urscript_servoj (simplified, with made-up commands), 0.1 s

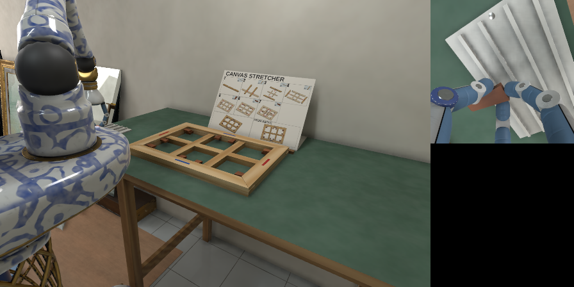R joints -57 45 -10 99 10 38 12, 371 363 56, 0 -3 -100, 86 51 -1, 17, tips 0 -21 148, 10 6 148, -15 10 147. Torso joints 590. Base. Camera -218 -581 404, 79 49 -38, 54 -84 3
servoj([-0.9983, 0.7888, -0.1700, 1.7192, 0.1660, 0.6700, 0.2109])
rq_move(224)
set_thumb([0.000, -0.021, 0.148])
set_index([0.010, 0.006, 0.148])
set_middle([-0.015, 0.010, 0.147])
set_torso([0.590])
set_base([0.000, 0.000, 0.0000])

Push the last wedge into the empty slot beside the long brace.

servoj([-0.9179, 0.7232, -0.1889, 1.8141, 0.1855, 0.6504, 0.1063])
rq_move(251)
set_thumb([0.000, -0.019, 0.147])
set_index([0.009, 0.005, 0.147])
set_middle([-0.012, 0.008, 0.146])
set_base([0.000, 0.000, 0.0002])
